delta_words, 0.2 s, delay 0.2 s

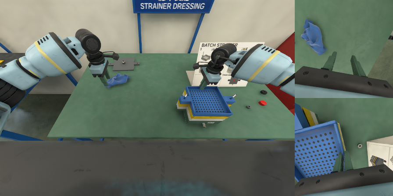R 327 441 397, 0 100 -1, 0 1 100, 6. L -226 389 399, 0 100 1, 1 1 -100, 45. Base. Head 0 54. Camera 573, 0 81 58, 100 0 0

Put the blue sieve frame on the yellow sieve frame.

R down 8 near 1 tipaway 0 close 6 L right 0 B500500500 E500500
